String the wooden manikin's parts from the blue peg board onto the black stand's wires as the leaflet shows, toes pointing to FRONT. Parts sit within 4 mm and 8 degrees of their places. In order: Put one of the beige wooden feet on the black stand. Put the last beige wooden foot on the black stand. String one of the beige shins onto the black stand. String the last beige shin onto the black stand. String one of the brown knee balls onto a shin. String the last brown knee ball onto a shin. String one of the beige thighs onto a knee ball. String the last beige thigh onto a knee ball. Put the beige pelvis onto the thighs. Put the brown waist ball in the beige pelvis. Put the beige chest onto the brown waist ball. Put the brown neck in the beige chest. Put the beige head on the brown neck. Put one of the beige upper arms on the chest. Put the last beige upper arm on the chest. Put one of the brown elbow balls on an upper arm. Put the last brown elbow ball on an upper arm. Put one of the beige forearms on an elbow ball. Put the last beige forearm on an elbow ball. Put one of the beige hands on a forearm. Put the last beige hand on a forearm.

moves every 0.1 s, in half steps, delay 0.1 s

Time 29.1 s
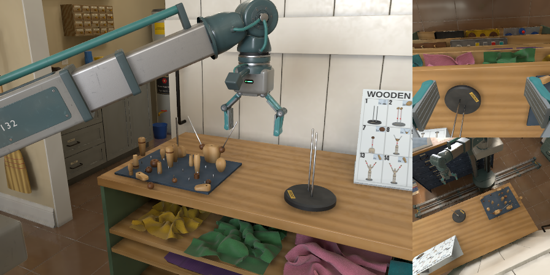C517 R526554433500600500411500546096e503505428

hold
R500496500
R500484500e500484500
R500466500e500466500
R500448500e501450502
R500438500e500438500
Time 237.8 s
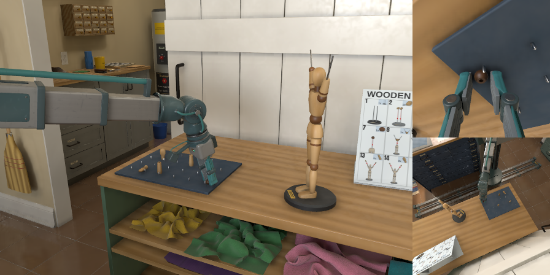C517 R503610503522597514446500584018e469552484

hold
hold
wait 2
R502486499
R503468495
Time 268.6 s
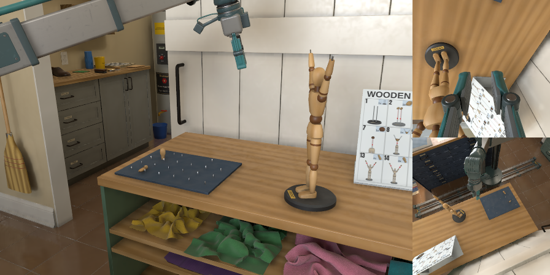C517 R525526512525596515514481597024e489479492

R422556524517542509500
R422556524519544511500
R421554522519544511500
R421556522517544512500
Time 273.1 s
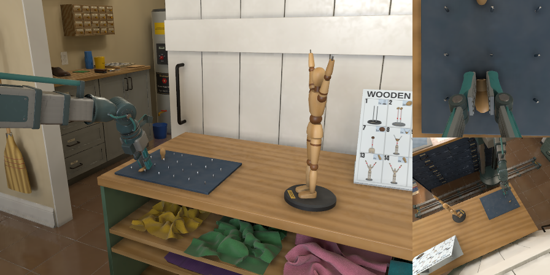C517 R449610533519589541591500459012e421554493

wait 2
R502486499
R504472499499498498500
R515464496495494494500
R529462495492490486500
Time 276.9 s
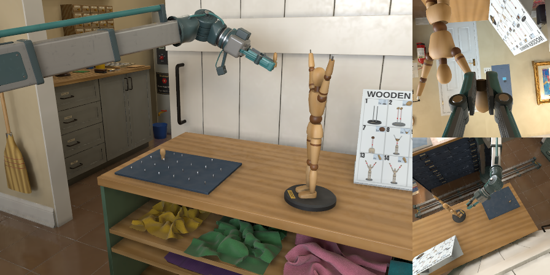C517 R548526512583546469537497593012e481503516

R574438484452494497500
R573440486453496496500
R566446486458496498500
R554458485462498500500
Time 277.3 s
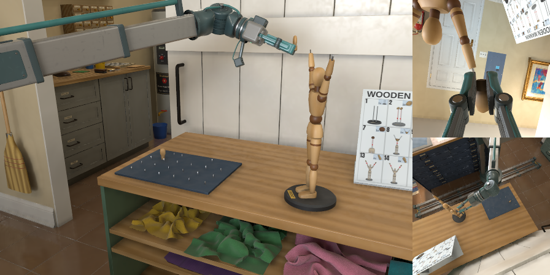C517 R561515510585535460533523591012e493499518

R536484484469500499500
R519510482474500500500
R506526482484500500500
R500526484
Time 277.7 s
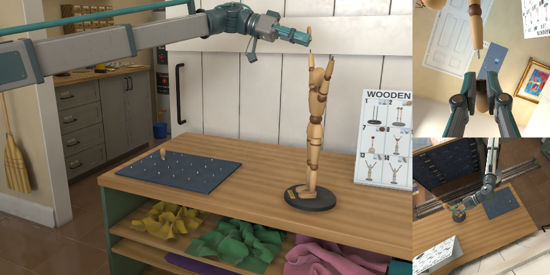C517 R569511507585526454533541585012e500500519

R500516490
R499508496
hold
hold
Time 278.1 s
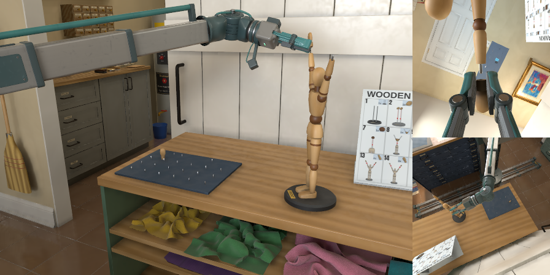C517 R569514505585524454533544584012e500504518

hold
R500506497499500498500
R501512494
R499514493
R499514493
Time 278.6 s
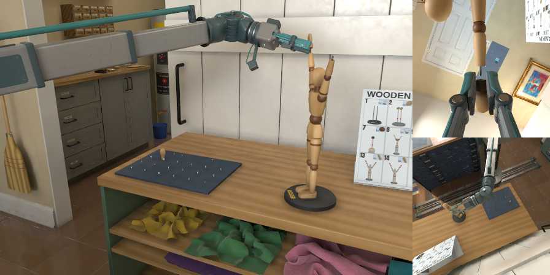C517 R569515504585523454533544583012e500505517

R499512493
R498512494500498500500
R498512494
R498510494
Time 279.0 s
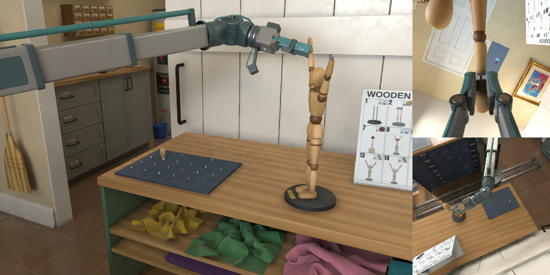C517 R569518503586523454533544583012e499507516

R499506496
hold
hold
R500502500500500500516
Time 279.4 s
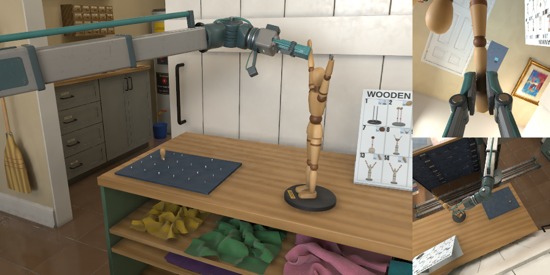C517 R569519503586523455532544584012e499508515

hold
hold
hold
hold
hold
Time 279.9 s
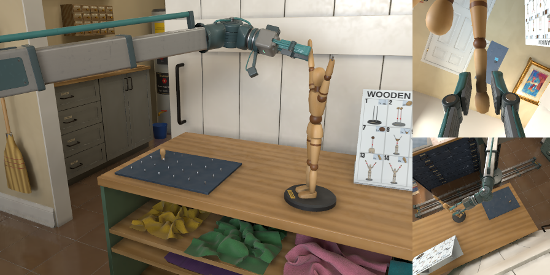C517 R569519503586523455532544584028e499509515

hold
hold
R487496506
R468496515501498502500
R442506530505498506500
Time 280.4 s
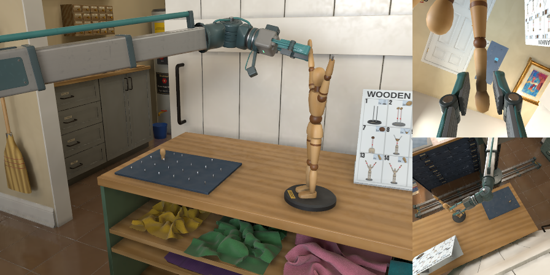C517 R568519503586523455532544584028e498509515

R423522541507498512500
R409544547511498517500
R403560549513496523500
R401570548516496526500
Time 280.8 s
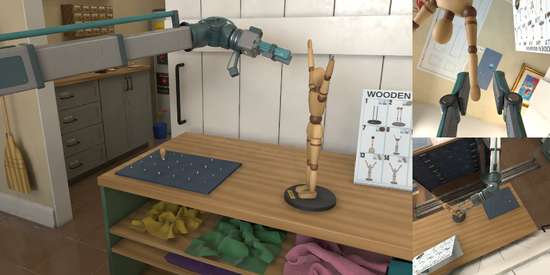C517 R554523510585531457528542586028e488508519

R400572551517496528500
R400574551517496528500
R400574551517496528500
R400574551517496528500
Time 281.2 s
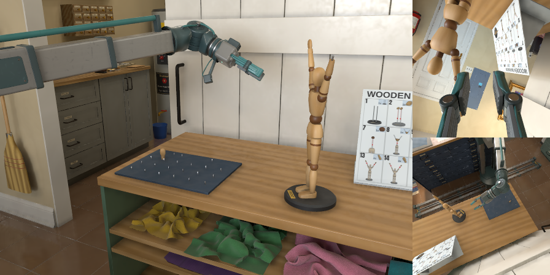C517 R537536519580548463519538591028e474511523

R399574550518496529500
R400574551516496530500
R399574550515496529493
R400574551515496529500
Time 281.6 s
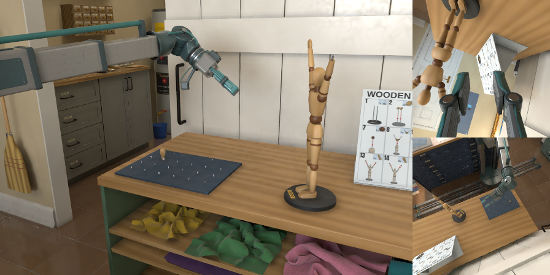C517 R519549527571564471511531594028e462514527

R400572551517496528500
R400572551518496529500
R399572550517496528500
R399572550517496528500
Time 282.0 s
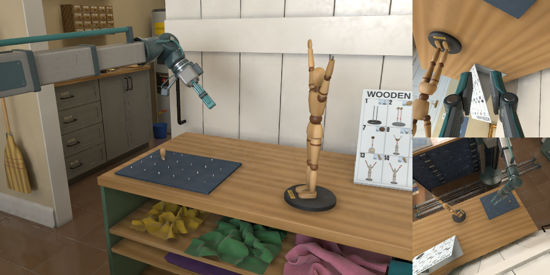C517 R502562536560578479504523597021e452518530

R399572550515496529500
R400572551516496530500
R399572552516496530500
R400572551517496528500
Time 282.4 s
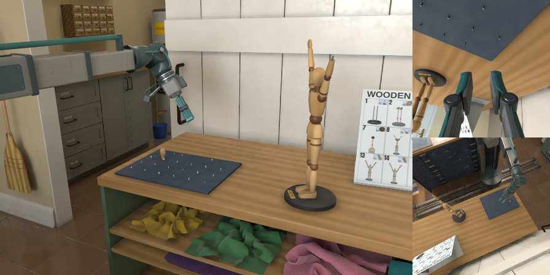C517 R484574545546588488499514599021e443524533

R400570551517496528500
R406564546516496526500
R417560540513498523500
R443556528510498515500
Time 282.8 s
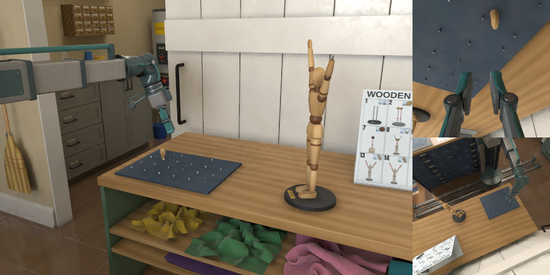C517 R467586554532595498495504600021e435531535

R467554516506500511500
R488548507
R495536504
R500520500
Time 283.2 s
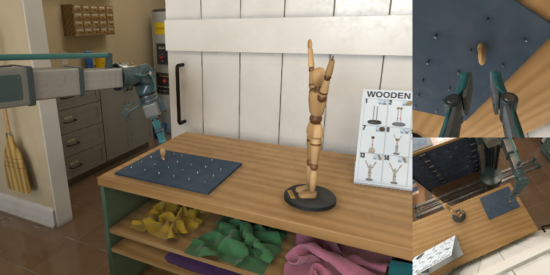C517 R461595557526597501495500600021e431538536

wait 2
R500500500
hold
R500504500
R498518501500498500500
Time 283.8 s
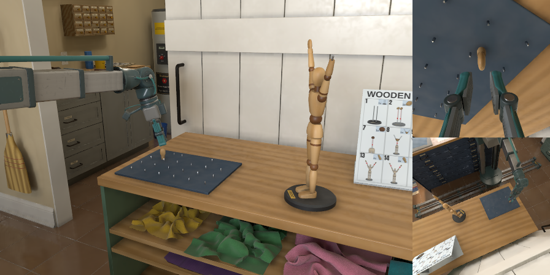C517 R461597557526597501495500600021e431540536

R500534503500496500500
R500548503
R501550502
R500540500
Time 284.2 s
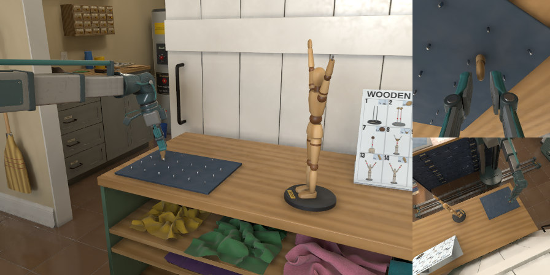C517 R461603557526597502493500600021e431544536

R500522500
hold
hold
R500500500500500500479
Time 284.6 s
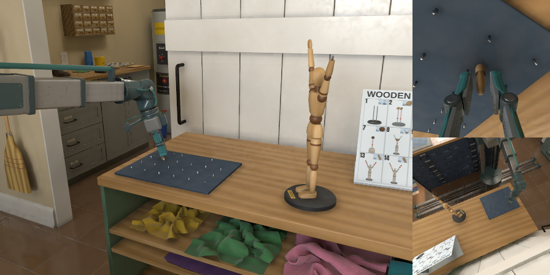C517 R461607557526597502493500600021e431549536

hold
hold
hold
hold
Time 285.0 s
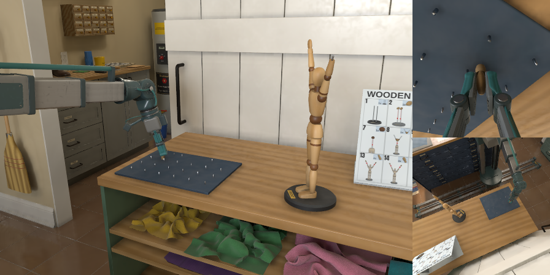C517 R461607557526597502493500600010e431549536

hold
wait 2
R499486498
R502474496500498500500
R516462485503494500500
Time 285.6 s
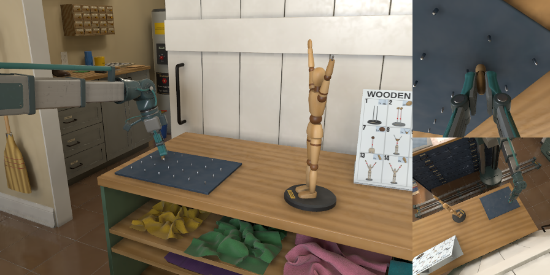C517 R461607557526597502493500600009e431549536

R532458469503488500500
R553448450506480501500
R566440435507474502500
R575432425507470502500
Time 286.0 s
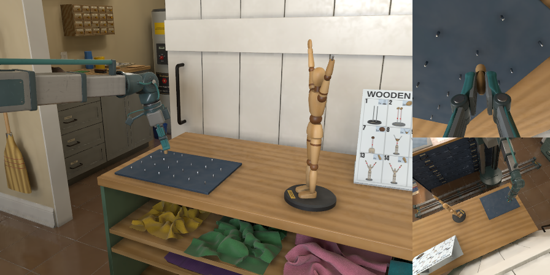C517 R465599553525597505487499599009e435542531

R579428422507468502500
R579428422508468501500
R579428422508468501500
R580428421509468498500
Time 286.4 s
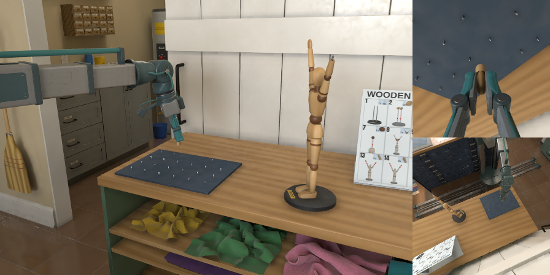C517 R479587539522597514469494595009e448532515

R580428421509468498500
R580428421509468498500
R580428421509468498500
R580428421509470495500
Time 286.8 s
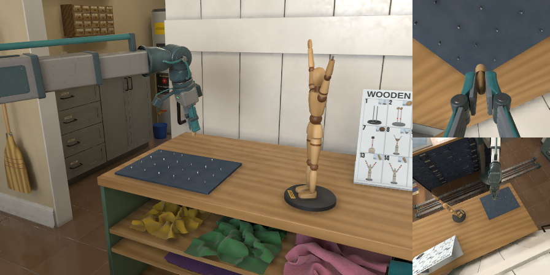C517 R493575526519595523451489586009e462522498

R580428421509470495500
R579428422509470495500
R580428421509468495500
R580428421511468494500
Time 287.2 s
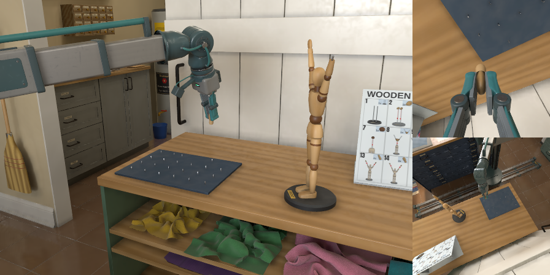C517 R507562512516594532435486575009e476512483

R580428421511470494500
R580428421511470494500
R580428421512470493500
R580428421512470493500
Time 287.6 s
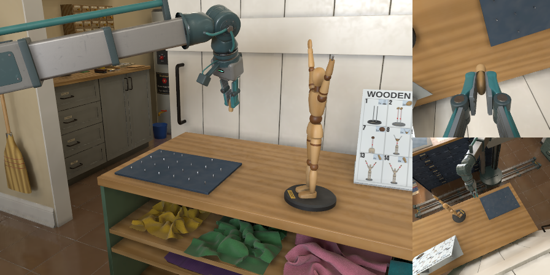C517 R521549498512591540422484560009e491502467

R579426422511470491500
R579428422511472491500
R580428421513472490500
R580428421513472490500
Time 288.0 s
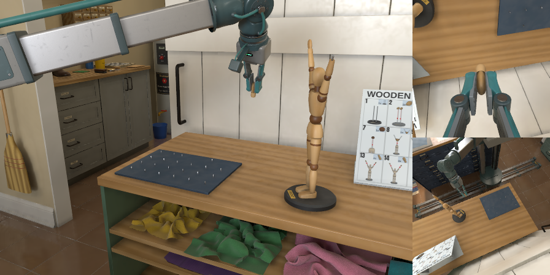C517 R535536484508587548412484544009e506492451

R580428421514472489500
R579426422514472489500
R580426421513472487500
R580428421513472487500
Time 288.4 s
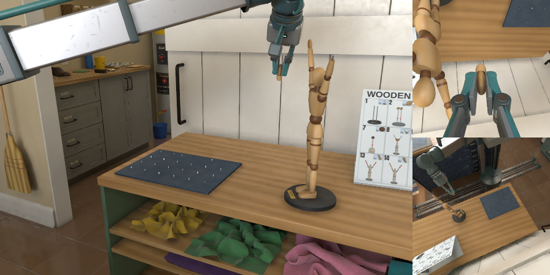C517 R548523471505582556405487527009e522483436

R580428421513474487500
R579428422516474488500
R574430426514476486500
R563442437511478488500
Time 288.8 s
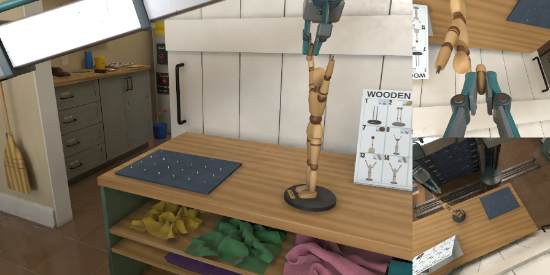C517 R562511457501577563401493510009e538473420

R551460455508484491500
R531488478506490495500
R517512499
R506528511502498499500
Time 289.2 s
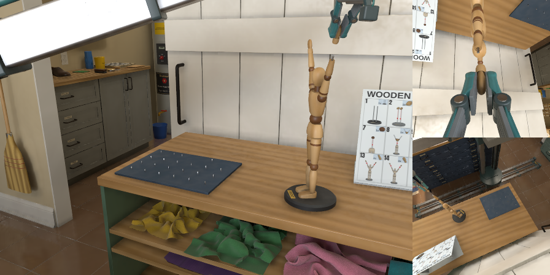C517 R572503448498573568400499499009e549468410

R501528514
R500518510
hold
hold
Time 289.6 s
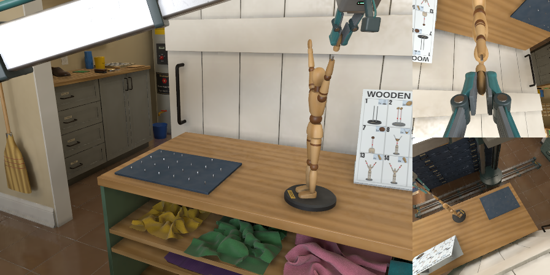C517 R573507450498573568400499498009e550472411

hold
R498506504
R496514508
R495516509502500499500
R498516507
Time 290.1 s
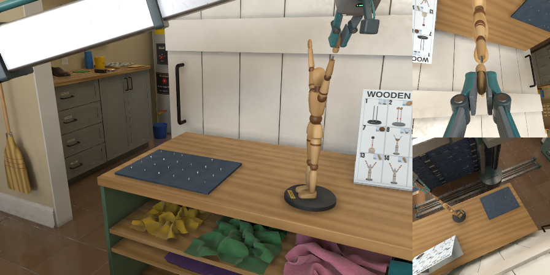C517 R573508450498573568400499498009e550473412

R499512506
R501512504
R501512507
R499512506
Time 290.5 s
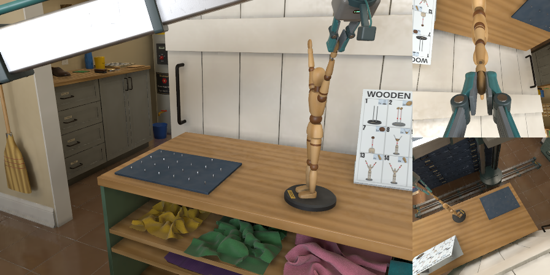C517 R572510452498573569400500498009e549475413

R501510504
R501508504
hold
hold
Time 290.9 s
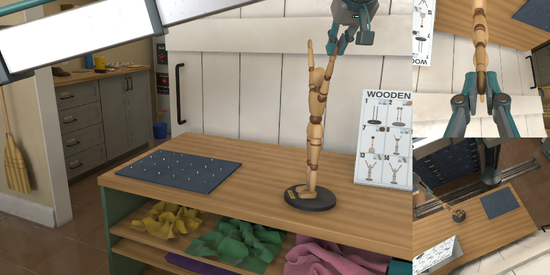C517 R572512453498573569400500498009e549477413

R500502500
hold
hold
R500502500500500500510
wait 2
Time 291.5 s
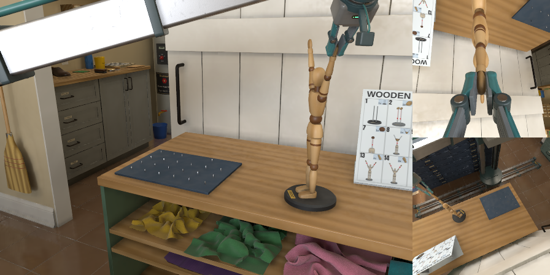C517 R572513453498573569400500498011e549477413

hold
hold
hold
R501486494
R499472486
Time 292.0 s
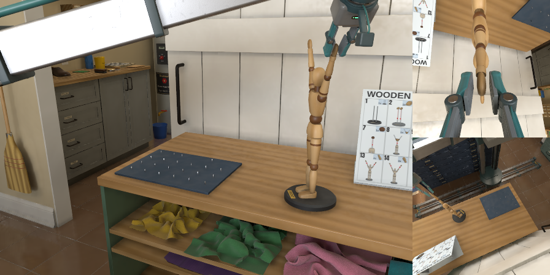C517 R572513453498573569400500498019e549478413

R496452475
R492444471
R489446473
R484452477500500500540
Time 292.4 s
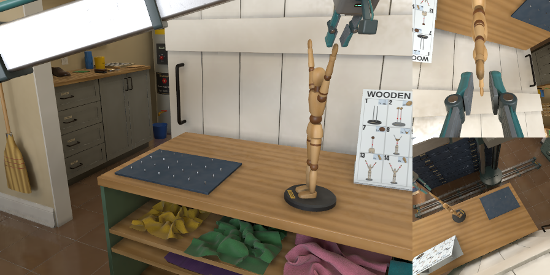C517 R572506449499573569400500498019e549472410

R480450475500500500540
R478442472498500501540
R478446472498500501540
R480460478500500500540
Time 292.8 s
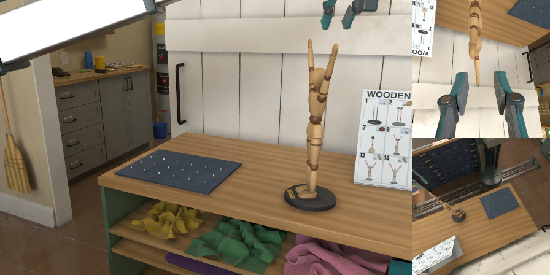C517 R569497445499573569400500498037e546463406

R487490487501500502529
R495508494
R499516498
hold
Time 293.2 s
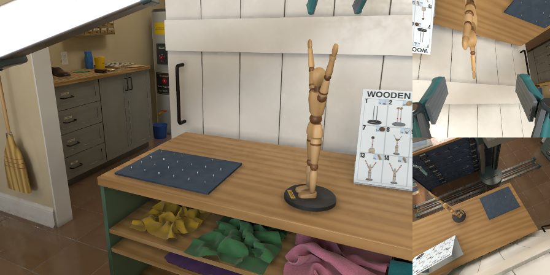C517 R566493442498573569400499498080e543460404

hold
R500500500
hold
hold
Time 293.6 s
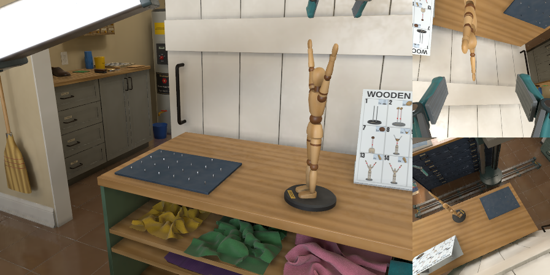C517 R566494442498573569400499498080e543461404

hold
hold
hold
hold
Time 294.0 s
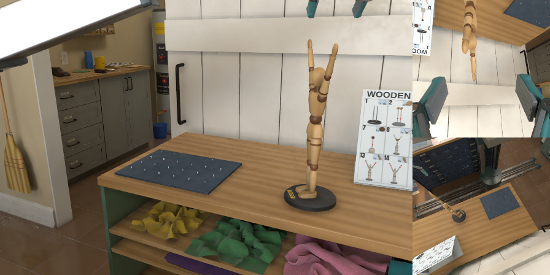C517 R566494442498573569400499498080e544461404

hold
hold
hold
hold
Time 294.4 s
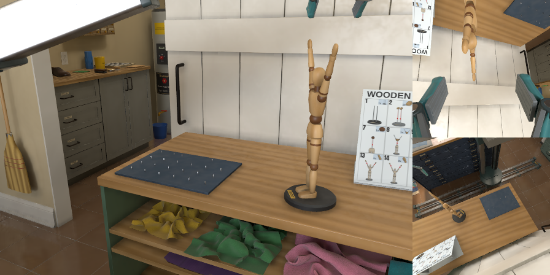C517 R566494442498573569400499498080e544461404

done
